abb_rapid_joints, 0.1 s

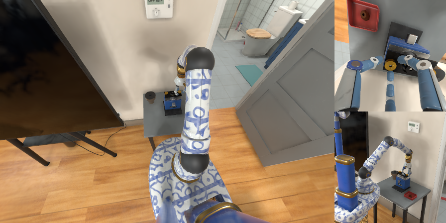R joints 21 40 2 88 -2 53 -80, 553 -173 843, 0 0 -100, 46 89 0, 39, tips 0 -28 146, 24 14 146, -24 14 147. Torso joints 465. Base. Camera 7 126 1477, 53 -19 -83, -34 -94 0
MoveAbsJ [20.9,39.7,2.3,87.5,-1.8,52.8,-80.4], vmax, fine, tool0;
g_MoveTo 39.3;
Set_thumb [0.0,-27.6,146.1];
Set_index [23.8,13.9,146.2];
Set_middle [-23.8,14.1,146.9];
Set_torso [464.9];
Set_base [0.0,0.0,0.0];

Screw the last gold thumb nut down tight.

MoveAbsJ [25.6,40.1,9.2,87.5,-7.4,53.0,-104.5], vmax, fine, tool0;
g_MoveTo 39.1;
Set_thumb [0.0,-27.7,146.1];
Set_index [23.9,14.0,146.1];
Set_middle [-22.8,13.2,146.9];
Set_base [-0.1,0.0,0.0];
